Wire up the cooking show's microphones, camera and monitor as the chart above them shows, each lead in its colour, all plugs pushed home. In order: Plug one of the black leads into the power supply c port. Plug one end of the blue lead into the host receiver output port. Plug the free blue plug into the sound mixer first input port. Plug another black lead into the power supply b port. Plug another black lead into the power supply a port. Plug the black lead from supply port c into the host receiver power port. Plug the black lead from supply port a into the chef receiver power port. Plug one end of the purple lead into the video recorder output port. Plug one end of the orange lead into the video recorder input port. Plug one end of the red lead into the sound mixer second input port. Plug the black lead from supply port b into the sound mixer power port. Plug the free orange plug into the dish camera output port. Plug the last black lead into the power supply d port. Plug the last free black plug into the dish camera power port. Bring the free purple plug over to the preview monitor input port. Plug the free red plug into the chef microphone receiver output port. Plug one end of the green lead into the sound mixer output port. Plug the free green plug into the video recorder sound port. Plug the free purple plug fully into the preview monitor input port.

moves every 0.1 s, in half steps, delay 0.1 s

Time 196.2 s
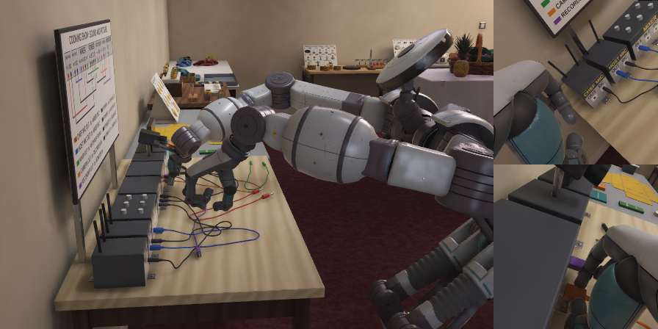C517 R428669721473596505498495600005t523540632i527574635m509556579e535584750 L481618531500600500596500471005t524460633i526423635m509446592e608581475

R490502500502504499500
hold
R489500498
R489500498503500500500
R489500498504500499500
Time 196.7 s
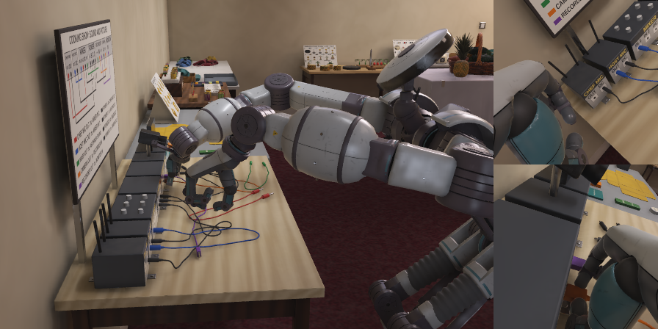C517 R427669721474596505502495600005t522540632i526575635m509556579e534585748 L481618531500600500596500471005t524460633i526423635m509446592e608581475

R489502498507500500500e489494478
R489500498507500500500
hold
hold
R492502499
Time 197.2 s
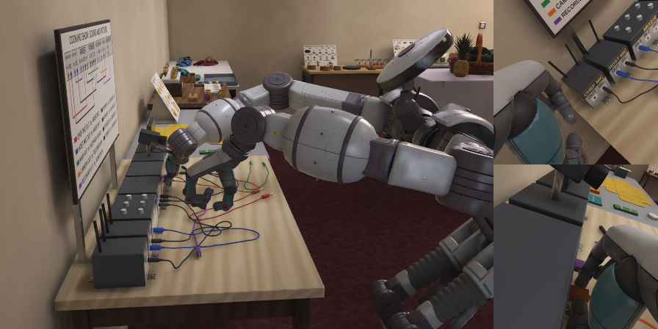C517 R427669721473596509501491600005t521540632i527575635m509556579e532584746 L481618531500600500596500471005t524460633i526423635m509446592e608581475

hold
R492502499502502499500t505513495i503486493
Rt502505499i501495498
Rt500499500i500501500
hold
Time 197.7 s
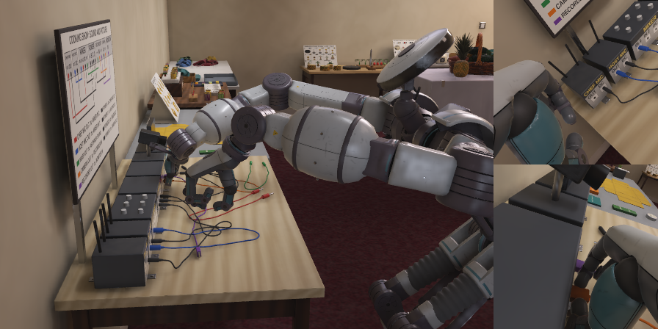C517 R426669721474596510502490599005t521540632i527575636m509556579e532584745 L481618531500600500596500471005t524460633i526423635m509446592e608581475

Rt500498500
Ri500501500
R502500499t500497500i499503500
Rt500497500
Rt500498500
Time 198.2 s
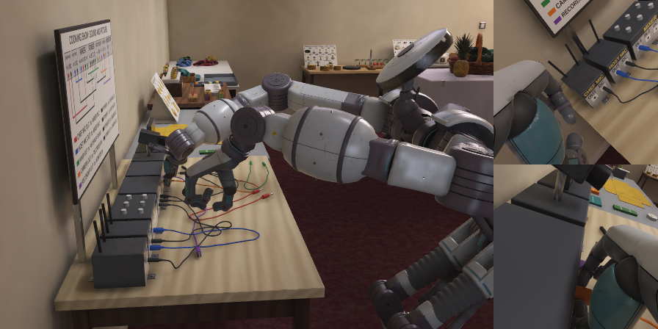C517 R425669721474596510502490599010t521537632i526578636m509556579e531584744 L481618531500600500596500471005t524460633i526423635m509446592e608581475

Rt501501500
R501500502
R504498502t500501500i500502500
R508498504
R515500504
R522502504
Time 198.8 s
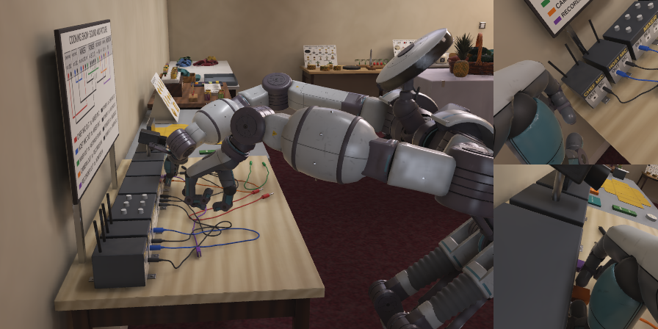C517 R426669721474596510502490599010t522537632i526580635m509556579e532584745 L480618531500600500596500471005t524460633i526423635m509446592e608581475

R525502504i500500499
R522502504
Rt501500501i499500500m500499506
Rt502500501i500500501m500500507
R500500500m500500507
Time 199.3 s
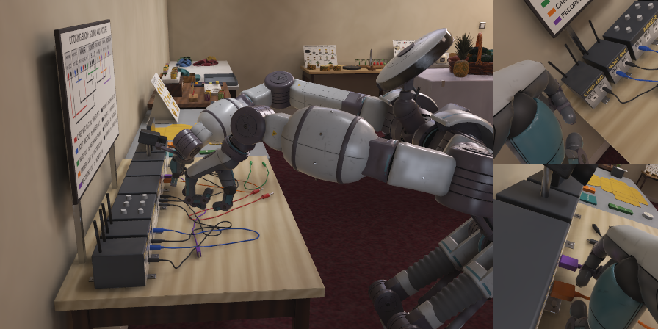C517 R432669722474596510502490599010t522537632i526580635m509556580e534583749 L481618531500600500596500471005t524460633i526423635m509446592e608581475

Rm500500507
Rt501501501i500498500m500499508
Rt501504501i501495500
Rt501504500i501495500
Rt500504500i500495500
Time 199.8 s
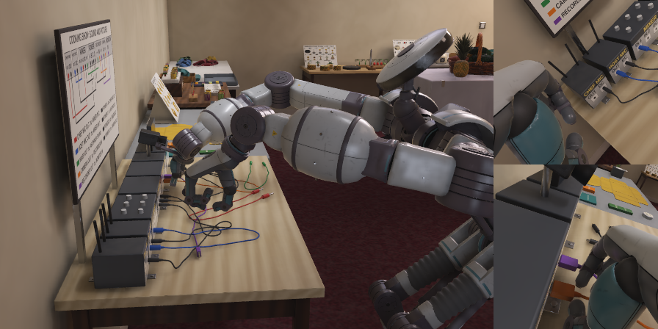C517 R432669722474596510502490599008t524538634i526578636m509555593e534583749 L481618531500600500596500471005t524460633i526423635m509446592e608581475

Rt500498500i500495500
Ri500495500
Ri501495500
Rt501504498i501497498m500500499
Rt501510496i501494495m500499496
